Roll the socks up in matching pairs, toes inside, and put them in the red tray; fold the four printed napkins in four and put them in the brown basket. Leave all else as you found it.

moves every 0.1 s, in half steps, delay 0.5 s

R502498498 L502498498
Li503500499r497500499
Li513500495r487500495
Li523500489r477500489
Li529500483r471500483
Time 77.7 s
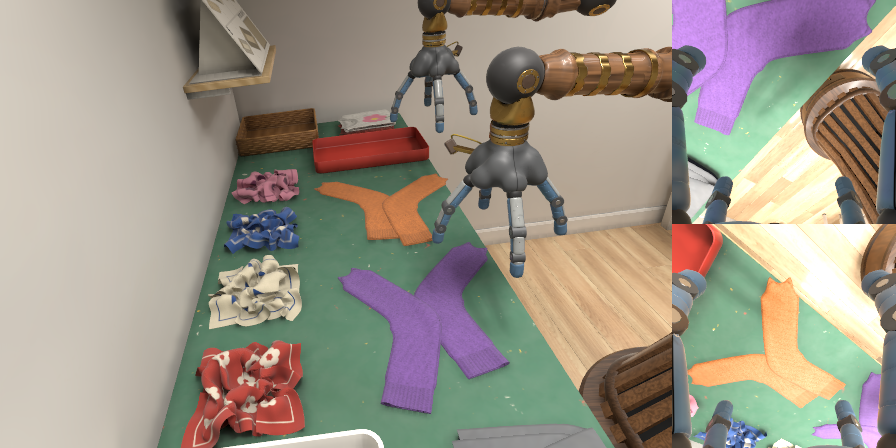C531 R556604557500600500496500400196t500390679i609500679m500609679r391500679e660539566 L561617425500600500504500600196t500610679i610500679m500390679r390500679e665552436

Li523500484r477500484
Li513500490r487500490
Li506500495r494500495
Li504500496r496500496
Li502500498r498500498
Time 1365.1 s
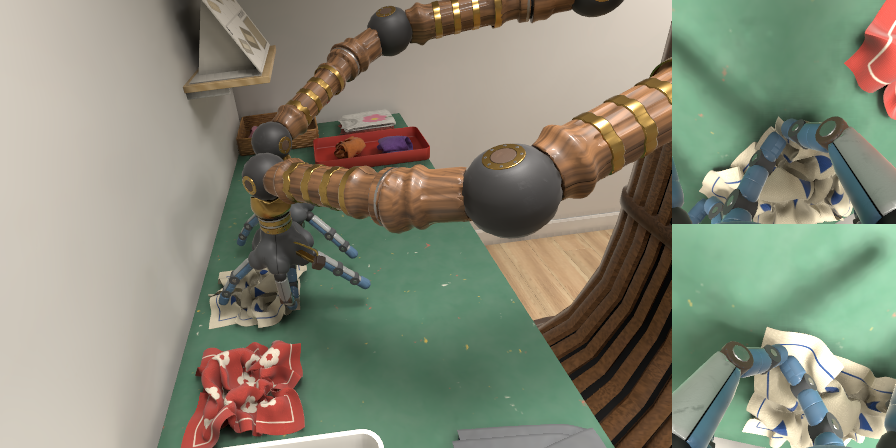C531 R457650469500600501465501406000t500492678i649500654m500507676r359500661e528544537 L460650428501600501500501400000t500510679i653500651m502491675r360500660e544563367

Rt500490500i499500500
Rt500489500
Rt500489499i498500501
Rt500488500i495500503
Rt500485501i495500503
Ri496500503
hold
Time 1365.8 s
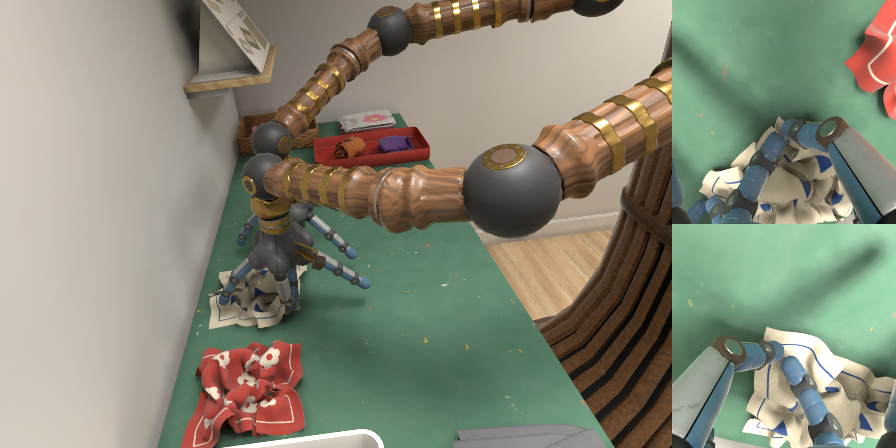C531 R457650469500600501465501406009t500483678i648500655m500511678r359500661e528544537 L460650428501600501500501400000t500510679i653500651m502491675r360500660e544563367

hold
hold
hold
hold
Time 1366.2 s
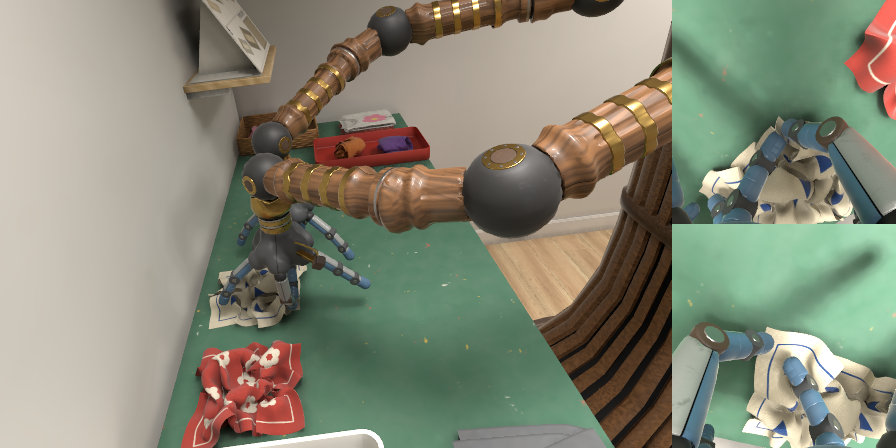C531 R457650469500600501465501406026t500467678i641500660m500512679r359500661e528544537 L460650428501600501500501400000t500510679i653500651m502491675r360500660e544563367

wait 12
R506502494498488500500 L504496496
R509504489496476500500 L503494490e498496502
R509506487496472500500 L503494488e498494500
R509506487496472502500 L503494488e498498502
R509506487496472502500 L503494490e500500502
R509504489498472502500 L503494490e500500502
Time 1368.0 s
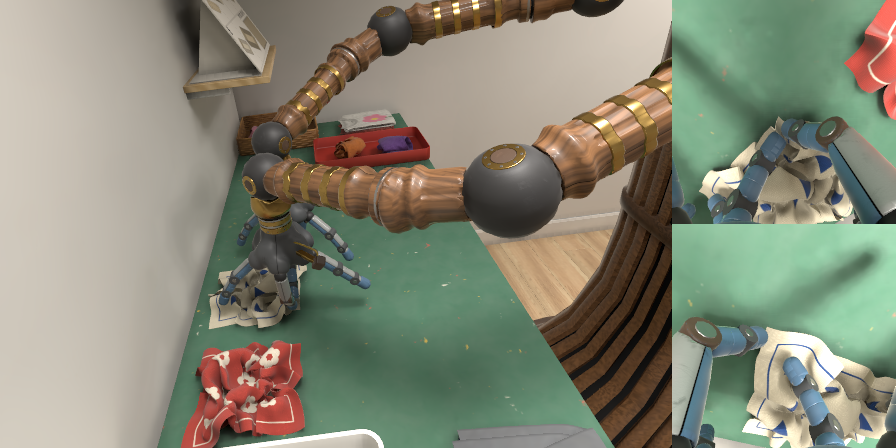C531 R457651468500600500468501405029t500463679i640500661m500512679r359500661e528544537 L460650427501600501500501400000t500510679i653500651m502491675r360500660e544563366

R506502494498484500500
R504500498
R502498500500500500500
hold
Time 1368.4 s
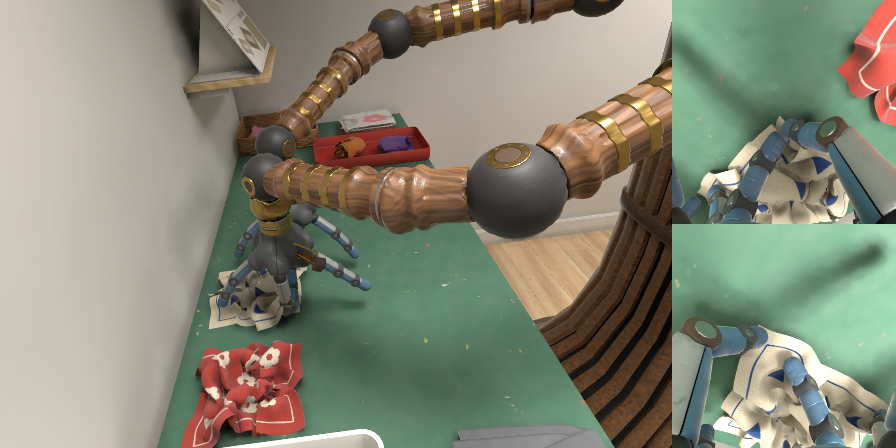C531 R459652465500600498490498401029t500463679i640500661m500512679r359500661e528546538 L460649425501600501500501400000t500510679i653500651m502491675r360500660e544562364

hold
R502502502502500500500
R502506502504500500500
R502508500504500502500 L502498500
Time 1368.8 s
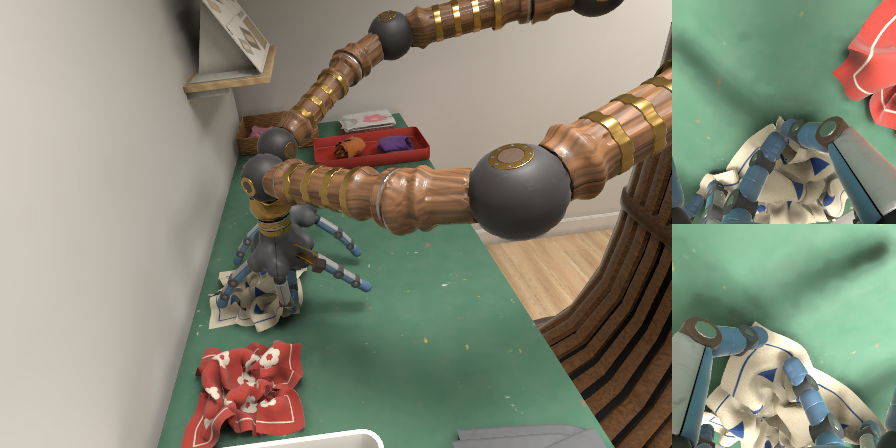C531 R460653464500600497497497400029t500463679i640500661m500512679r359500661e528546538 L460649424501600501500501400000t500510679i653500651m502491675r360500660e545562364

R502506498504500502500
hold
R504500500502500500500
hold
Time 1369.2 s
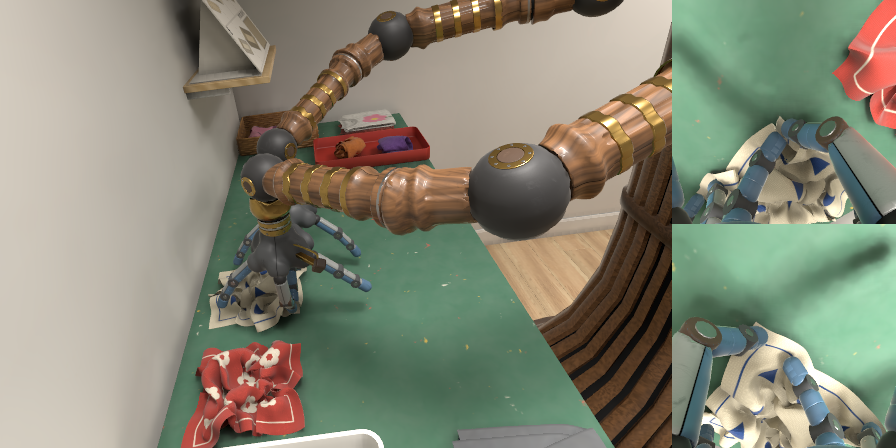C531 R459654465500600499497499400029t500463679i640500661m500512679r359500661e528547536 L460649424501600501500501400000t500510679i653500651m502491675r360500660e545562364

R502500502
Rt500510500
hold
hold
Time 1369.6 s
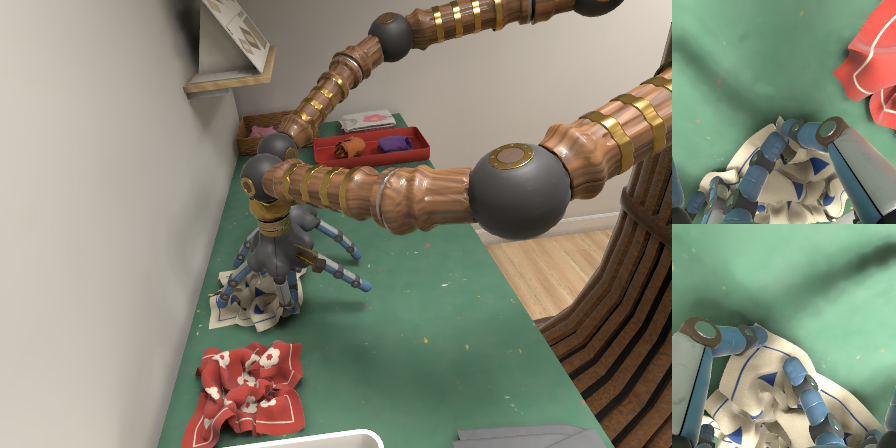C531 R459655464500600501497501400029t500463679i640500661m500512678r359500661e528547535 L460649424501600501500501400000t500510679i653500651m502491675r360500660e545562364

hold
hold
hold
hold
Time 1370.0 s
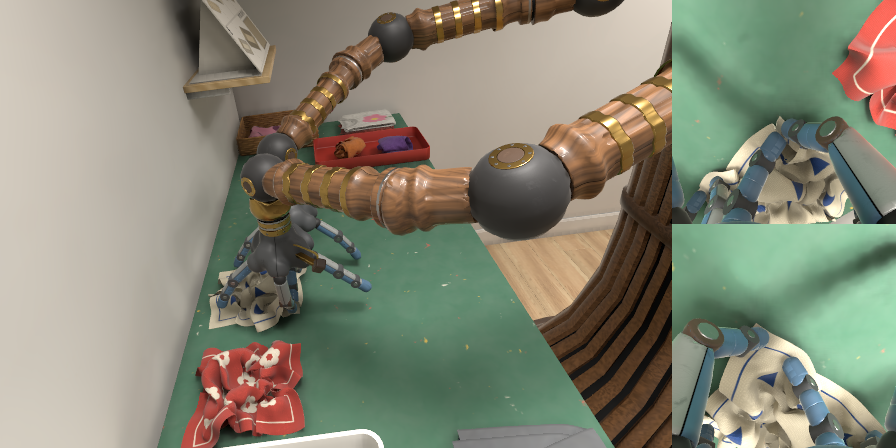C531 R459655464500600501497501400023t500469679i640500661m500512679r359500661e528547534 L460649424501600501500501400000t500510679i653500651m502491675r360500660e545562364

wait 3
R502500502496500500500
R502500502494500500500
hold
hold
Rt500510501
hold
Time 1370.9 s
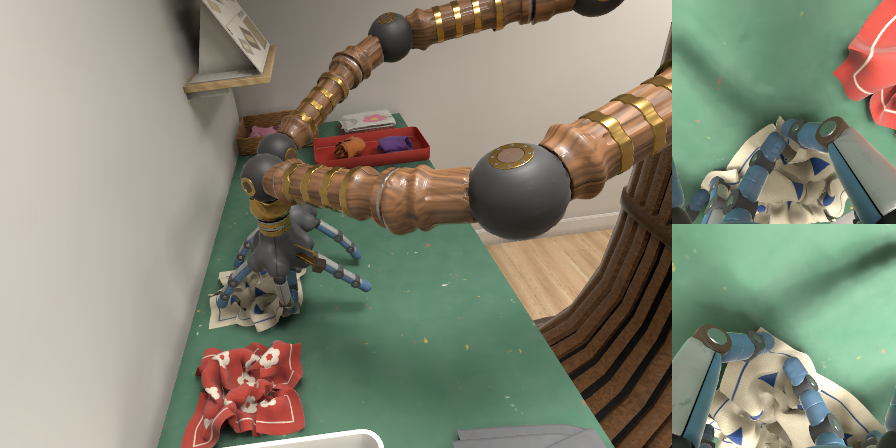C531 R459655464500600501497501400020t500472679i640500661m500512678r359500661e528547535 L460649424501600501500501400000t500510679i653500651m502491675r360500660e545562364

Rt500511500
Rt500513497
R504504496t500511497
hold
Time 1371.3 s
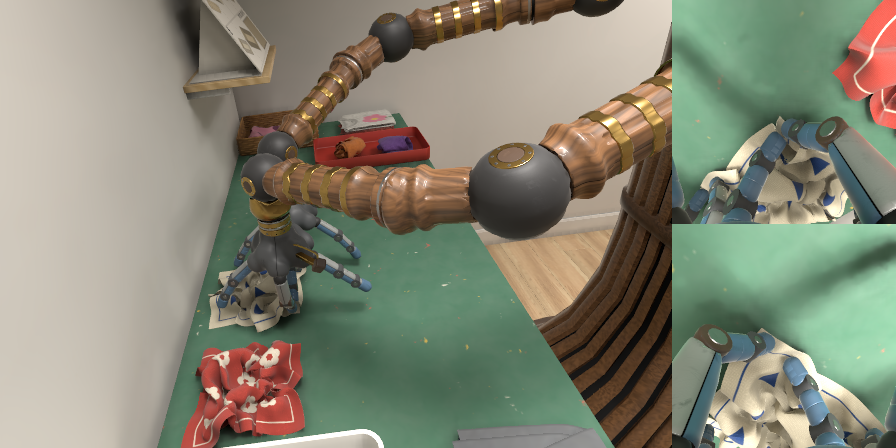C531 R459655465500600499497499400019t500473679i640500661m500512679r359500661e528547536 L460649424501600501500501400000t500510679i653500651m502491675r360500660e545562364

hold
hold
hold
hold
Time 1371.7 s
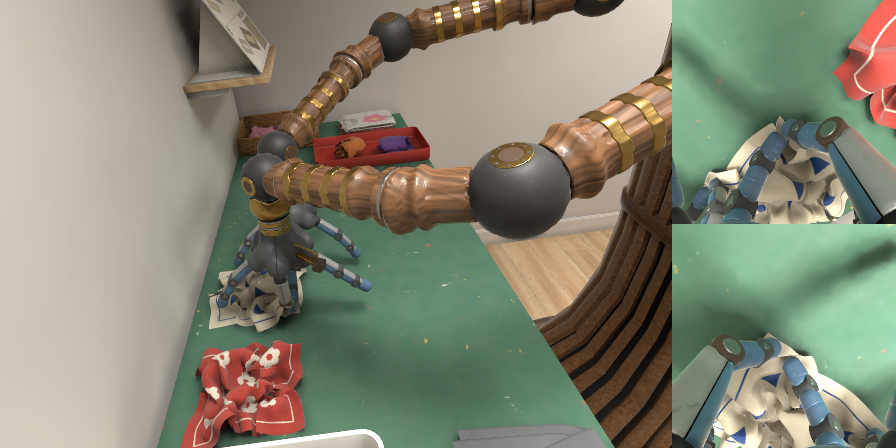C531 R459655465500600499497499400006t500487679i640500661m500512679r359500661e528547536 L460649424501600501500501400000t500510679i653500651m502491675r360500660e545562364

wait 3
Rt500504498m500488492
hold
Rm500488493
Rm500488493
hold
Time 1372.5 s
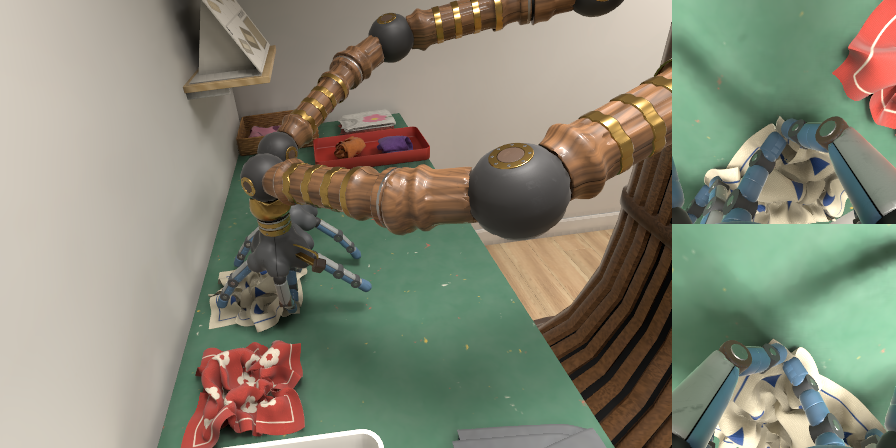C531 R459655465500600499497499400002t500491678i640500661m500512679r359500661e528547536 L460649424501600501500501400000t500510679i653500651m502491675r360500660e545562364

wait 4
R504488504498502500500 L506494500502492502500
R505478508496506500500 L510488501502484502500
R505472510496506500500 L512486501502482500500
R505472510498506500500 L512486501502482500500
R505472510498508500500e498486506 L510488501504482500500
R503474510498508500500 L510488501504482502500
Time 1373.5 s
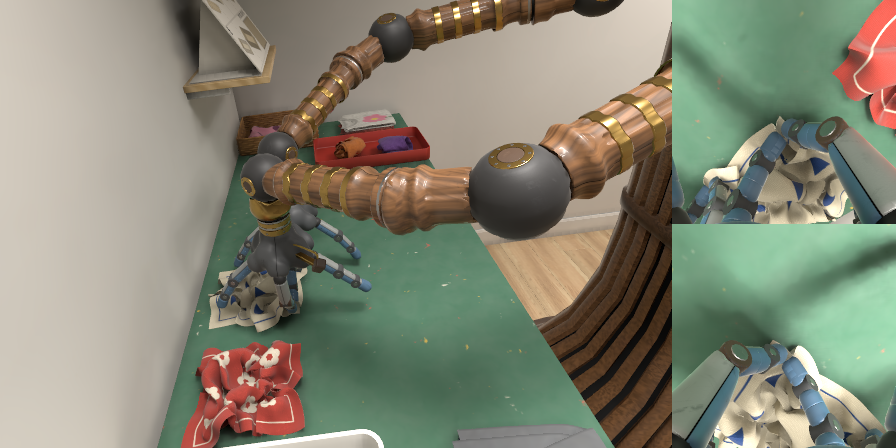C531 R460655465500600499497499400000t500491678i640500661m500511678r359500661e528547537 L460649424500600501501501400000t500510679i653500651m502491675r360500660e545562363

R503474510498506500500 L510488501502482502500
R505472510498506498500 L512486501502482500500
R511468515496508498500 L516476501504486500500e503496490
R515464519496510500500 L520466497504490500500e505490482
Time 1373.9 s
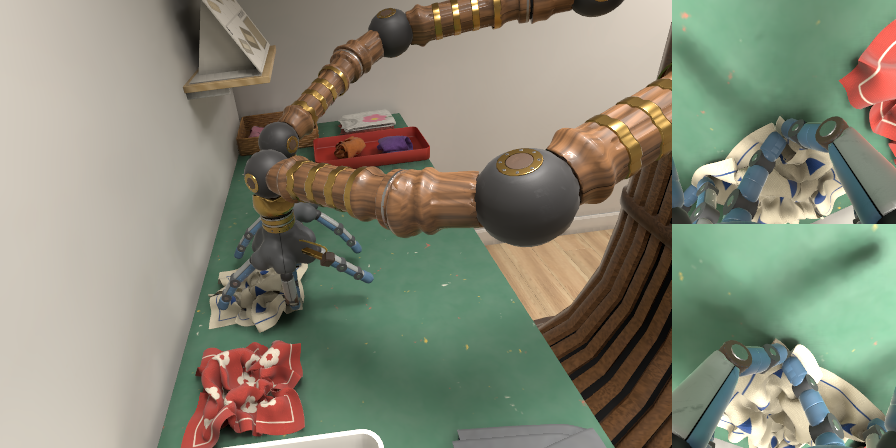C531 R460649466499600496492496400000t500491678i640500661m500511678r359500661e529543542 L462646424500600503515503401000t500510679i653500651m502491675r360500660e546562360

R517460519496508500500 L520462495504492500500e507488480
R519460519496508500500 L520462497504492502500
R517462519498508500500 L520462495502490502500
R517464519498508500500e508482526 L520462495502490500500
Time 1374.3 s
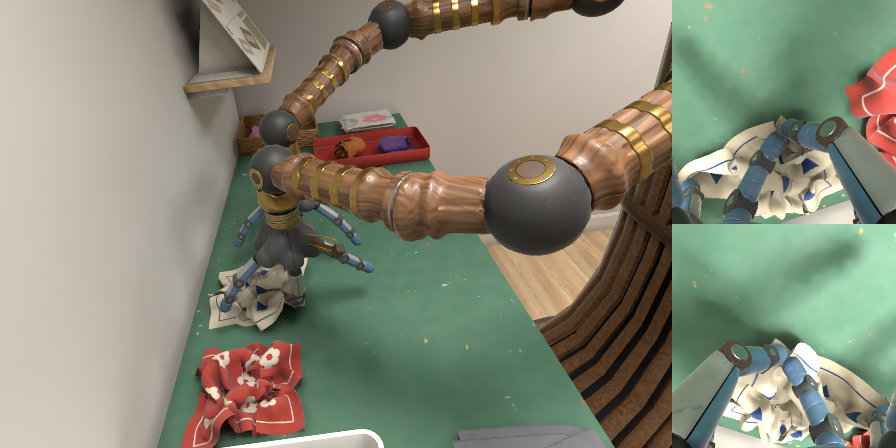C531 R461644468499600495487495401000t500491678i640500661m500511678r359500661e529540547 L464644424498600505529505404000t500510679i653500651m502491675r360500660e548563356

R517462519496510500500e508478526 L518462495504492500500e500496496
R517464519496510498500 L518464497504492500500e505494488
R511478511 L514480499
R504492504
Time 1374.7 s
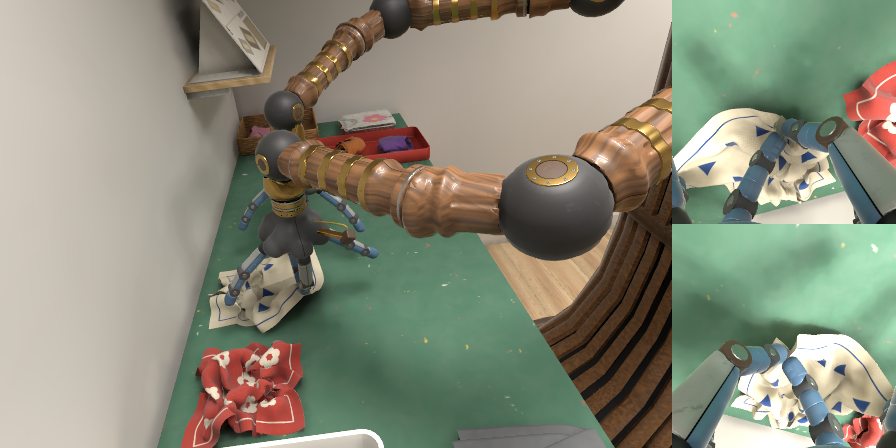C531 R464635473498600492480492402000t500491678i640500661m500511678r359500661e531535556 L468636424496600507535508407000t500510679i653500651m502491675r360500660e550560350

L500498500
hold
hold
hold
